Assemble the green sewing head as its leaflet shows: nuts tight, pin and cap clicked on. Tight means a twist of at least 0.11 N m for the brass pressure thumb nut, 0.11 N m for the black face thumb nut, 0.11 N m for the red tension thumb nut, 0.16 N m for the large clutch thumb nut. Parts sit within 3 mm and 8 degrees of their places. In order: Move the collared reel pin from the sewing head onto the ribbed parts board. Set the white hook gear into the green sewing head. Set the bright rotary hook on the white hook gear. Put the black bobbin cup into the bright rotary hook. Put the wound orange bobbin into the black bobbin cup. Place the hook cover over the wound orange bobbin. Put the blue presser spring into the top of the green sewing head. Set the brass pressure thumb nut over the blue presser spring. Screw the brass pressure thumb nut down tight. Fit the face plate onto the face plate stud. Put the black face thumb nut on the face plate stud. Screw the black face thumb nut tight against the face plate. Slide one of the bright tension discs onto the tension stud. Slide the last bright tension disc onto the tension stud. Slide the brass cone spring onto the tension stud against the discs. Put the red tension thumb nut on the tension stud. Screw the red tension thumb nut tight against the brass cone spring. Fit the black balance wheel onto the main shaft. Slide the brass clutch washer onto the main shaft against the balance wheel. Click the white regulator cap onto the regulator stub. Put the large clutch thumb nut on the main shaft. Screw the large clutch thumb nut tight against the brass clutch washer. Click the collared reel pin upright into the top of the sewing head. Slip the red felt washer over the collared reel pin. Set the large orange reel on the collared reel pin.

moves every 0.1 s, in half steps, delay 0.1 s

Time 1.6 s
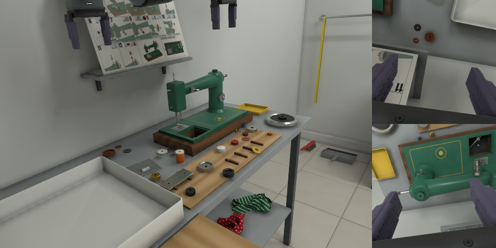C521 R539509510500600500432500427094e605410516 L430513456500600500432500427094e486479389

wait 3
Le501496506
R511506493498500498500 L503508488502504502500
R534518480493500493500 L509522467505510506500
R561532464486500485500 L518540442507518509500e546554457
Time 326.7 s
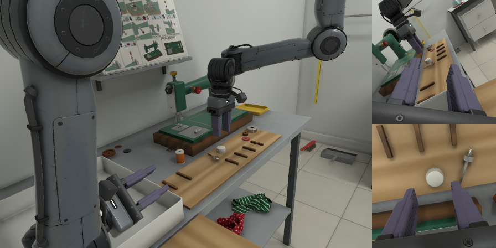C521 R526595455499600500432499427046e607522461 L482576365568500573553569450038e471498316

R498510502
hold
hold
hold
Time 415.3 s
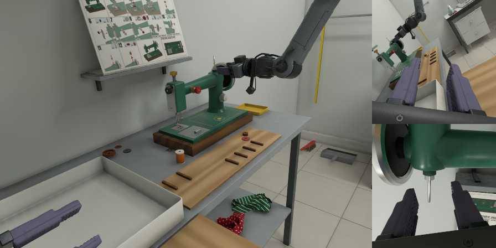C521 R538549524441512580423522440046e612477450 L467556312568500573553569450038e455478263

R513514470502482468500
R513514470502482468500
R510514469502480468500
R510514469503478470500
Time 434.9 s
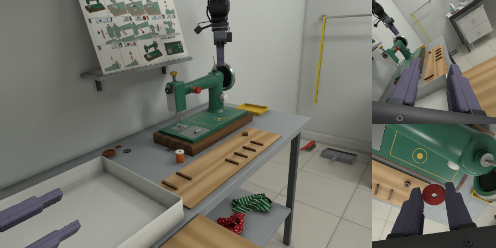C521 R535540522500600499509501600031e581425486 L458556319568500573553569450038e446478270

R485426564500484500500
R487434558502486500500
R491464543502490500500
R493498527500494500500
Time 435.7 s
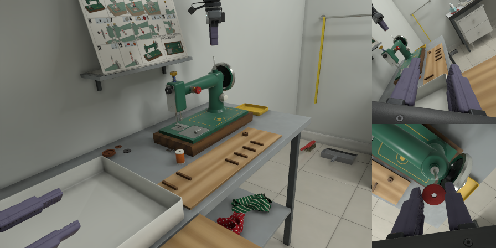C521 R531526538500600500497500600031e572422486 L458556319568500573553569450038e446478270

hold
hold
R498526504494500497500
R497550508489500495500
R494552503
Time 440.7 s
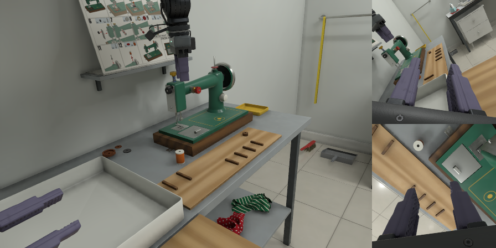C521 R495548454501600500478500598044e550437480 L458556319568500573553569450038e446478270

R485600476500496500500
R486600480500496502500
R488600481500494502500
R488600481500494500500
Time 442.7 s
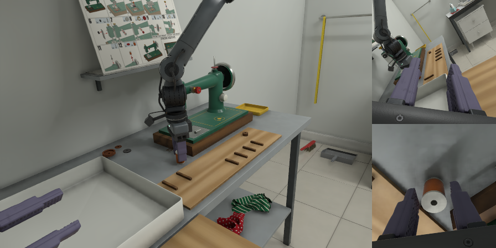C521 R489607445500600500470500596044e532476446 L458556319568500573553569450038e446478270

R500500502
R500500500500500500494
hold
R500500500500500500494
hold
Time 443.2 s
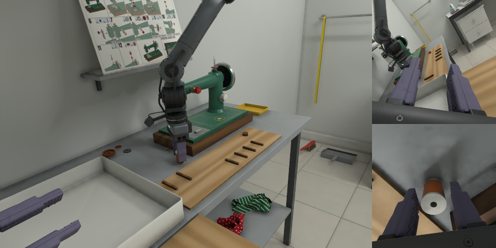C521 R489607445500600500470500596043e532476446 L458556319568500573553569450038e446478270

R500500500500500500494
hold
hold
hold
hold
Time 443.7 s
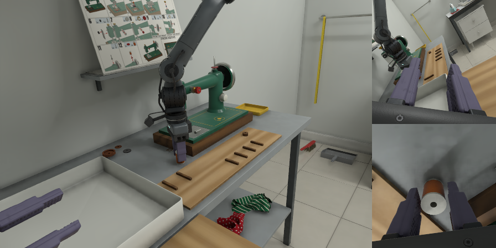C521 R489607445500600500470500596032e532476446 L458556319568500573553569450038e446478270

R500500500500500500494
hold
R500500500500500500494
hold
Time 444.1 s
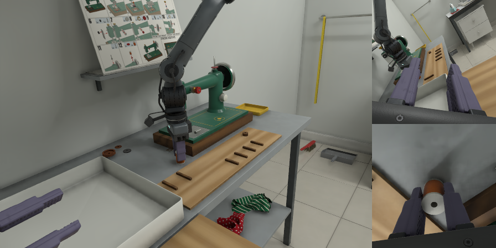C521 R489607445500600500470500596027e532476446 L458556319568500573553569450038e446478270

R500500500500500500494
R500498500
R500480500
R500462502
R500454504
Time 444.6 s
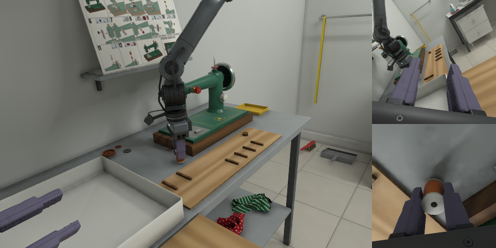C521 R489603445500600501470499596027e533473451 L458556319568500573553569450038e446478270

R502460500
R500476498
hold
hold
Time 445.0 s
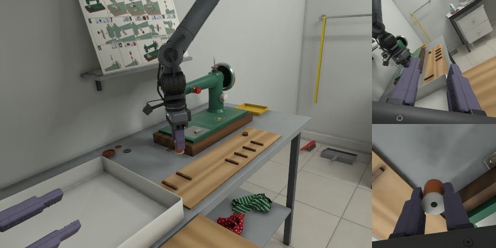C521 R489597445500600500470500596027e534469456 L458556319568500573553569450038e446478270

hold
R500496500 L500496500
R500484500e504486502 L500484500e500484500
R500468500e504468502 L500468500e500468500
R500456500e502456504 L498454500e496456498
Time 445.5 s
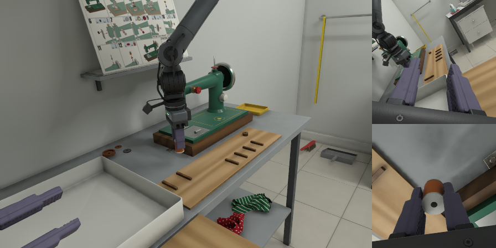C521 R489594445500600500471500596027e535465457 L458553319568500573553569450038e446474270

R500454500e503456506 L500452500e496454496
R500458500e502458504 L500458500e498458498
R500462500e500460500 L502462502e500462500
R500464500e500462500 L500464500e502464502
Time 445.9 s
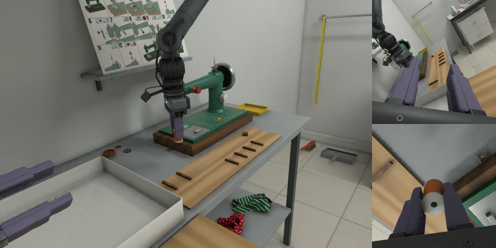C521 R489585445500600500470500596027e535456457 L458543319568500573553569450038e445464269

R500464500e500462498 L500464500e502464502
R500472500e499468492 L500474500e509470505
Re499484492 L500488500e509486505
hold
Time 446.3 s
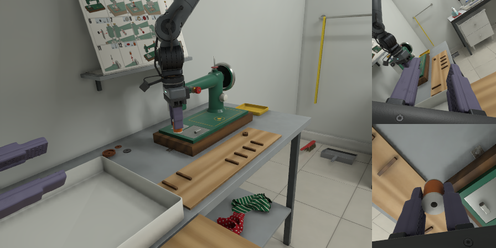C521 R489578445500600500470500596027e535450456 L458536319568500573553569450038e446458270

hold
hold
hold
L500500500
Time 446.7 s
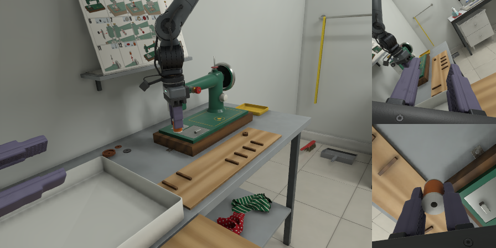C521 R489578445500600500470500596027e535450456 L458536319568500573553569450038e446459270

hold
hold
B499496500
B495486500
B491472499
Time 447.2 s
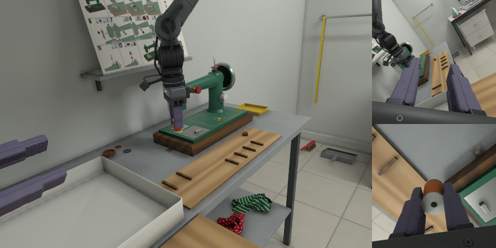C521 R491578446500600500470500596027e537450457 L459536320568501573552569450038e449459271

B487458499
B484450499
B483447499
B484450499
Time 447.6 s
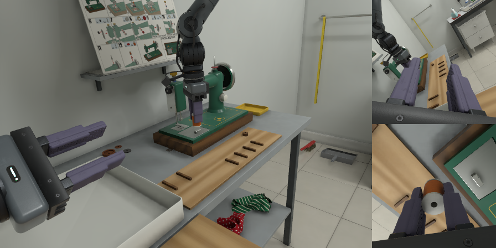C521 R511578457501600500471500596027e556450468 L479536331569500573552569450038e467459282

B487457500
B490469500
B495484500
hold
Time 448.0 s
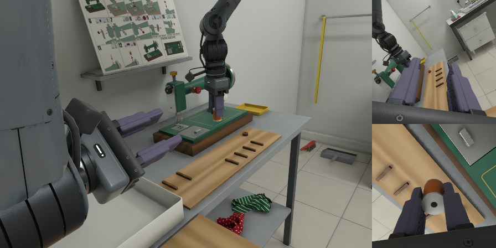C521 R525578464500600500471500596027e569450474 L493536339569500573553569450038e479459289

hold
hold
hold
hold
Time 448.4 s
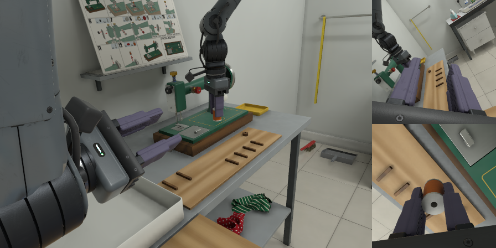C521 R524578464500600500471500596027e569450475 L492536338569500573552569450038e480459289

hold
R503478524500496500500
R506456550500490500500
R507440572500486500500
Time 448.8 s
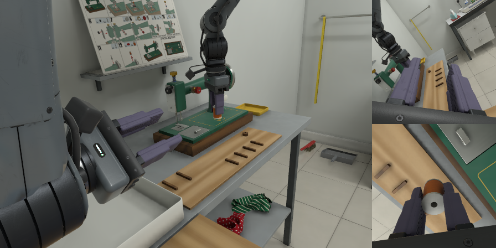C521 R525573469500600501467499595027e571446479 L492536338569500573552569450038e480459289

R507432578500484500500
R508426582500482500500
R508426584498482498500
R508430584498484498500
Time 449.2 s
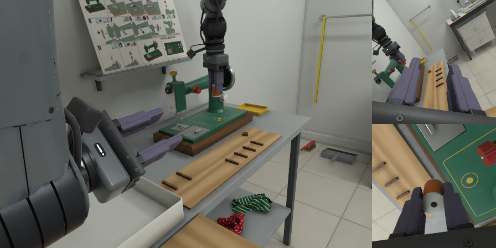C521 R526557487500600500455500589027e576432491 L492536338569500573553569450038e480459289

R508430584500484500500
R510430583500482500500
R508430584500482500500
R508432584500484500500
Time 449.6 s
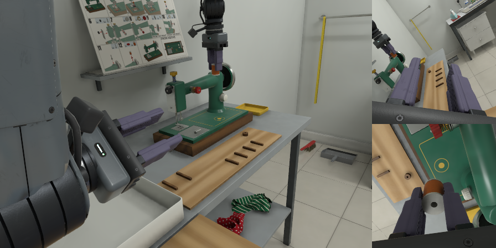C521 R528542506500600500444500583027e581420497 L492536338569500573553569450038e480459289

R508432584500484500500
R508432586500484500500
R508434588500484500500
R508436584500484500500e503474506
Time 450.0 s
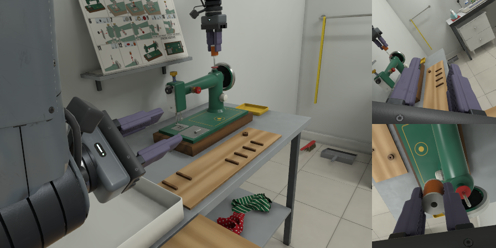C521 R530527525500600500434500575027e584410500 L492536338569500573552569450038e480459289

R507442578500484498500e496482498
R505472558500488500500
R502504534500494500500
R504512514
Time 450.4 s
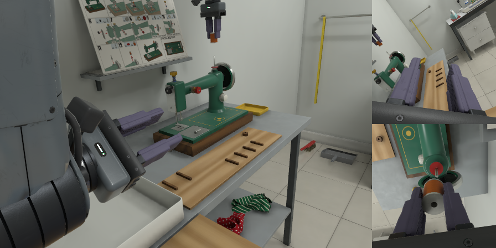C521 R531520538500600499427500569027e581409499 L492536338569500573552569450038e480459289

hold
R500500502
hold
R498504498
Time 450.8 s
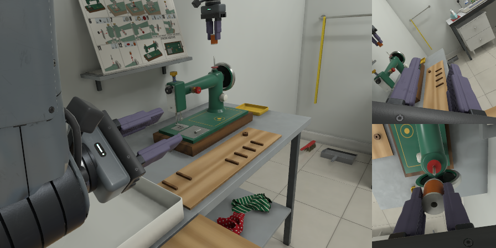C521 R531520538500600500427500569027e581410499 L492536338569500573552569450038e480459289

R498522498502500498500
R496538498502500496500
R496542496502498496500
R496536500
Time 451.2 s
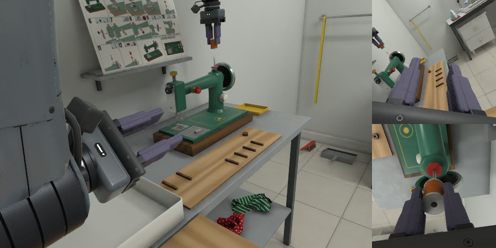C521 R530527538502600501427501568027e576415496 L492536338569500573552569450038e480459289

R500532502502500498500
R502526500
R500520500
R500516500
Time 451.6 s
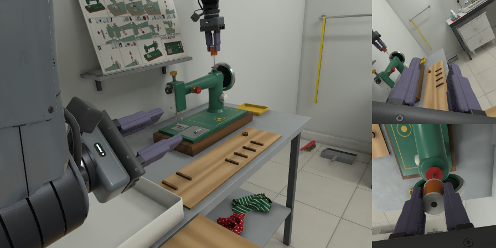C521 R531533538503600501427502568027e574420494 L492536338569500573552569450038e480459289

hold
R500502500
hold
hold
R502516500498500502500
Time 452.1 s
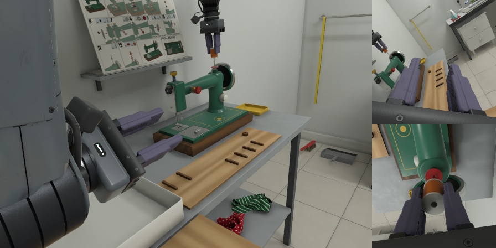C521 R531534538503600501427502568027e573422493 L492536338569500573552569450038e480459289

R504530502498500504500
R504536500500500504500
R500534500500500504500
R500530500
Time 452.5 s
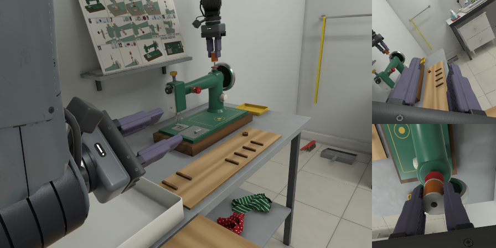C521 R531540538501600501427500568027e572426491 L492536338569500573552569450038e480459289

R500522500500500500515
R500510500
hold
R500502500
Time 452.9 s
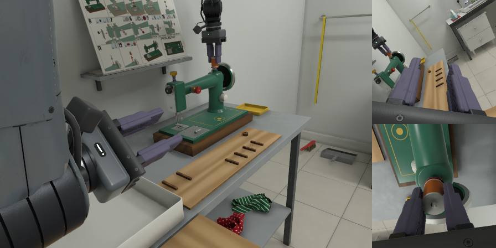C521 R531544538500600500427500568035e571431488 L492536338569500573552569450038e480459289

hold
hold
R500496502
R500480502
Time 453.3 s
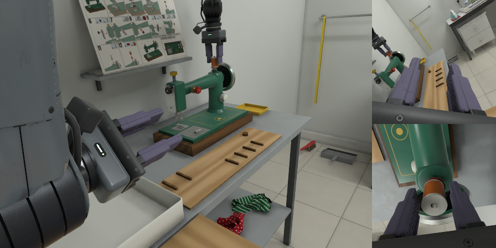C521 R531545538500600500427500568042e570431488 L492536338569500573552569450038e480459289

R500460500500500500528
R500444500
R500440500
R500444500
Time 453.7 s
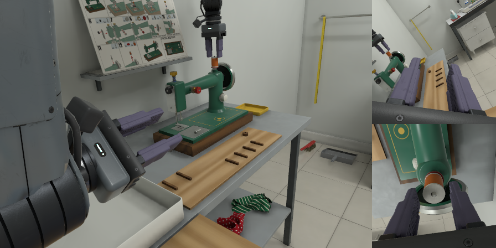C521 R531537538500600501427500568042e575423494 L492536338569500573552569450038e480459289

R500454500
R500476500
R500494498
hold
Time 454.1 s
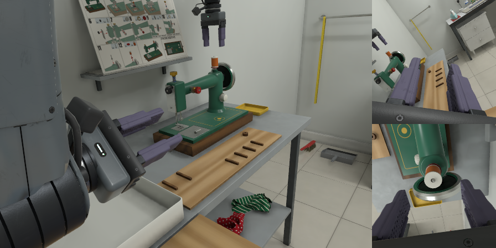C521 R531527538500600501427500568070e578415497 L492536338569500573552569450038e480459289

hold
hold
R500500500
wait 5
R498500500
hold
hold
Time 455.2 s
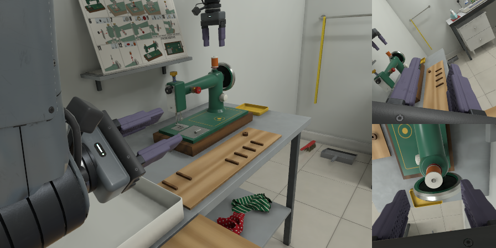C521 R531527538500600501427500568070e578415497 L492536338569500573552569450038e480459289

hold
R516498480500500500524
R533496458
R548494444
